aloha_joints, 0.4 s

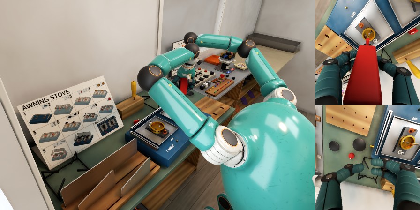R joints 145 55 -100 72 -61 91 105, 597 -146 213, 1 0 -100, -48 87 0, 13, tips 0 -16 130, 12 15 130, -12 14 131. L joints 145 51 -82 100 -74 80 138, 497 -17 232, 25 -17 -95, 55 83 0, 35, tips 0 24 144, 12 -28 146, -12 -28 146. Torso joints 347. Base. Camera -137 725 752, 62 -56 -55, -64 -76 5
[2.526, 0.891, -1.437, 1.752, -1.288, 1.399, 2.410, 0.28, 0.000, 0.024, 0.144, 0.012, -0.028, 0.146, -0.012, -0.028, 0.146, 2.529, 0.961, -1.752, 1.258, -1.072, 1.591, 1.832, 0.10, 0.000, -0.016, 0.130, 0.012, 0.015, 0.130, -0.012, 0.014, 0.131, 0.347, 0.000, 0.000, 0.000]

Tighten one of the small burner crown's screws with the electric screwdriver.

[2.524, 0.905, -1.434, 1.764, -1.287, 1.400, 2.409, 0.16, 0.000, -0.010, 0.127, 0.012, 0.003, 0.135, -0.012, 0.002, 0.135, 2.530, 0.961, -1.752, 1.259, -1.072, 1.591, 1.833, 0.10, 0.000, -0.015, 0.130, 0.012, 0.015, 0.130, -0.012, 0.015, 0.131, 0.347, 0.000, 0.000, 0.000]
